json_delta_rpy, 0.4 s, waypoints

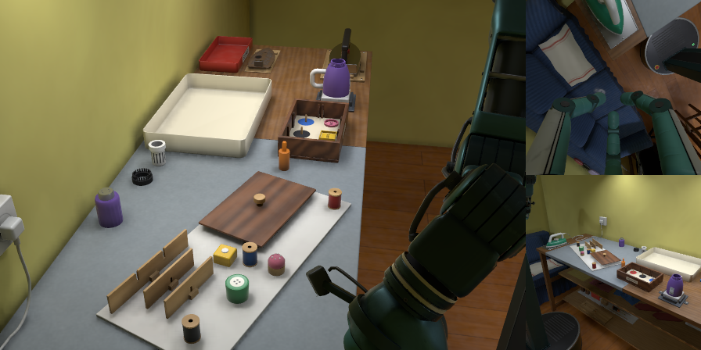R 278 520 1104, 0 0 -100, -91 -42 0, 27, tips 0 -22 152, 19 11 152, -19 11 152. Base. Camera 344 899 1616, 12 -84 -53, -99 -14 -1

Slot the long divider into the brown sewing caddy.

{"arm": {"position": {"x": 0.1, "y": 0.0, "z": -0.1}, "rotation": {"roll": 0.0, "pitch": 0.1, "yaw": -0.1}, "grip": 0.19, "thumb": {"thumb_x": 0.0, "thumb_y": 0.0, "thumb_z": -0.4}, "index": {"index_x": 0.3, "index_y": 0.1, "index_z": 0.1}, "middle": {"middle_x": -0.3, "middle_y": 0.1, "middle_z": 0.1}}, "base": {"forward": 0.0, "left": 0.0, "turn_left": -3.0}}
